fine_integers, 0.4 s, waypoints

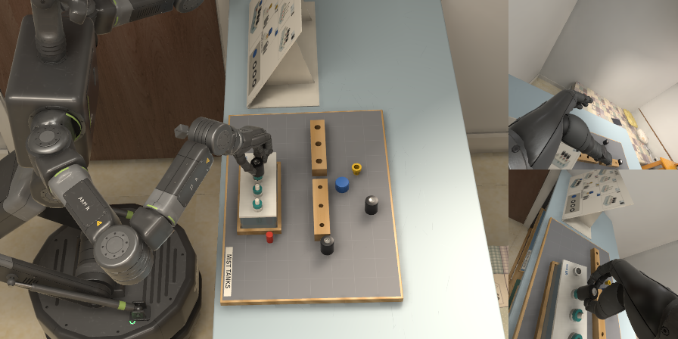R 489 -184 139, 23 -11 -97, 50 86 2, 24, tips 14 28 124, 23 67 125, 6 67 125, -10 42 56, -22 42 51. L 573 214 415, 20 -95 -24, -97 -22 5, 96, tips 15 12 123, 21 -106 124, 4 -106 125, -13 -107 122, -28 -104 102. Base. Camera 558 -1422 1637, -4 63 -77, 100 -2 -7
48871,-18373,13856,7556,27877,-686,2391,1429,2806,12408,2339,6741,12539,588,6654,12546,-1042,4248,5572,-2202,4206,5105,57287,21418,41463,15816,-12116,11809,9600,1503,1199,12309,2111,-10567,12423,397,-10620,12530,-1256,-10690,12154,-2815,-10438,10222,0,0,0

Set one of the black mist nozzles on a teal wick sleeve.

48862,-18359,11986,7560,27910,-693,871,1595,3876,12171,2260,6179,12414,584,6034,12333,-1017,4239,5574,-2149,4164,5154,57328,21433,41481,15822,-12120,11801,9600,1501,1195,12310,2112,-10562,12425,397,-10616,12531,-1257,-10692,12153,-2815,-10435,10223,-1,3,0
